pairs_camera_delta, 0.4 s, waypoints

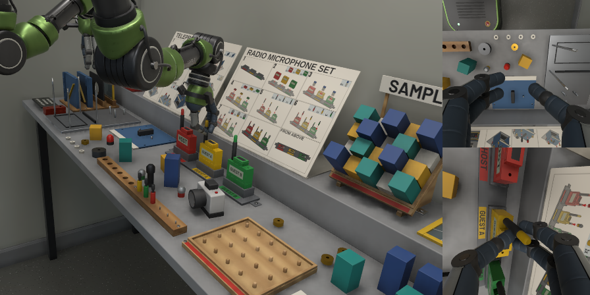R -41 -56 1150, 18 76 63, 60 -59 54, 0, tips 0 -10 145, 12 12 148, -12 1 144. L -421 -270 1245, -8 93 35, -52 -34 79, 31, tips 0 25 145, 12 -23 147, -12 -24 146. Base. Camera 501, 8 -93 -36

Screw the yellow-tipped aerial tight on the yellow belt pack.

R: position x=-6 y=+0 z=-1 rotation rx=-5.2 ry=+56.6 rz=+22.3 thumb thumb_x=+0 thumb_y=+10 thumb_z=-4 index index_x=+0 index_y=-12 index_z=-4 middle middle_x=+0 middle_y=-1 middle_z=-1 | L: position x=+0 y=+0 z=+0 grip=-1 thumb thumb_x=+0 thumb_y=+0 thumb_z=+0 index index_x=+0 index_y=+0 index_z=+0 middle middle_x=+0 middle_y=+1 middle_z=+0
